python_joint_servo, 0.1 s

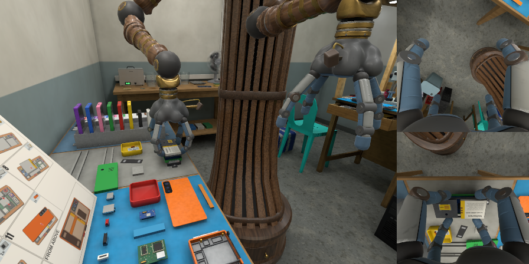R joints 96 55 -133 108 39 -69 62, 393 -397 44, 0 0 -100, 90 -43 0, 83, tips 0 -51 179, 52 -1 178, -1 52 178, -53 0 179. L joints -80 46 89 99 -46 -97 74, 587 16 214, 0 0 -100, 0 -100 0, 195, tips 0 110 179, 110 0 179, 0 -110 179, -110 0 179. Torso joints 610. Base. Camera 1037 -287 362, -93 -1 -37, -2 100 2
right.servo_j([1.672, 0.962, -2.326, 1.884, 0.688, -1.210, 1.079])
right.gripper.move(0.083)
right.move_thumb(0.000, -0.051, 0.179)
right.move_index(0.052, -0.001, 0.178)
right.move_middle(-0.001, 0.052, 0.178)
right.move_ring(-0.053, 0.000, 0.179)
left.servo_j([-1.388, 0.796, 1.545, 1.730, -0.803, -1.700, 1.292])
left.gripper.move(0.195)
left.move_thumb(0.000, 0.110, 0.179)
left.move_index(0.110, 0.000, 0.179)
left.move_middle(0.000, -0.110, 0.179)
left.move_ring(-0.110, 0.000, 0.179)
torso.move(0.610)
base.move(0.000, 0.000, 0.000)

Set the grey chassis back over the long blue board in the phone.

right.servo_j([1.670, 0.957, -2.328, 1.875, 0.686, -1.205, 1.078])
right.gripper.move(0.068)
right.move_thumb(0.000, -0.042, 0.176)
right.move_index(0.040, 0.004, 0.175)
right.move_middle(0.005, 0.040, 0.175)
right.move_ring(-0.039, -0.008, 0.175)
